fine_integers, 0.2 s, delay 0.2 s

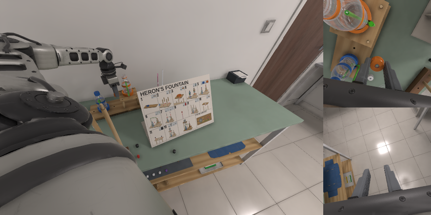R 338 -446 403, 47 -33 -82, -57 -82 0, 31. L 294 624 178, 0 -1 -100, -22 -98 1, 29. Base. Head 45 43. Camera 98 58 574, 51 51 -69, 71 -71 0
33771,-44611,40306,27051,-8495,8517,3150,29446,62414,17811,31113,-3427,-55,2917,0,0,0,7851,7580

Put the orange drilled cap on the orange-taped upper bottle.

33769,-44621,40306,27052,-8497,8517,3150,34848,65410,25155,31333,1607,20,1894,-1,1,-2,7827,7585
